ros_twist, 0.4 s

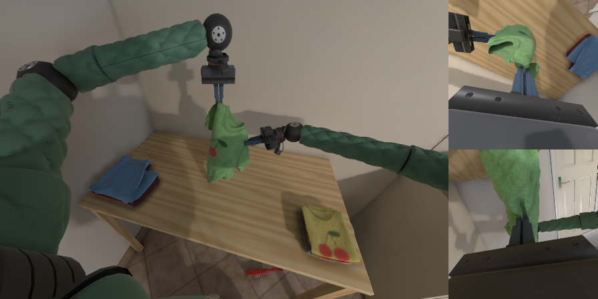R 703 61 1117, -33 92 -20, -94 -33 1, 2. L 686 182 1301, 0 -1 -100, -27 96 0, 2. Base. Camera 148 22 1556, 73 19 -66, 25 -97 0

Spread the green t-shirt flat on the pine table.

right_twist: {linear: {x: 0.017, y: -0.059, z: 0.033}, angular: {x: -0.17, y: -0.07, z: -0.27}}
right_gripper: {position: 0.000}
left_twist: {linear: {x: 0.024, y: 0.006, z: -0.005}, angular: {x: 0.01, y: 0.00, z: 0.63}}
left_gripper: {position: 0.000}
cmd_vel: {linear: {x: 0.000, y: 0.000}, angular: {z: 0.000}}
